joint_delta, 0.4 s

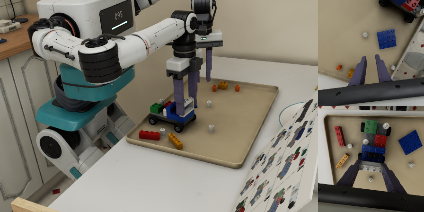R joints 91 31 -86 108 -88 94 -92, 413 -99 828, 0 0 -100, 19 98 0, 63. L joints 112 32 -109 112 105 -77 11, 400 111 836, 0 0 -100, -90 -44 0, 26. Torso joints 237. Base. Camera 744 -976 1310, -39 80 -45, 91 40 -7

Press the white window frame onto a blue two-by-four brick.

R502500501500502502500515 L500500500500500500500500 B500500500
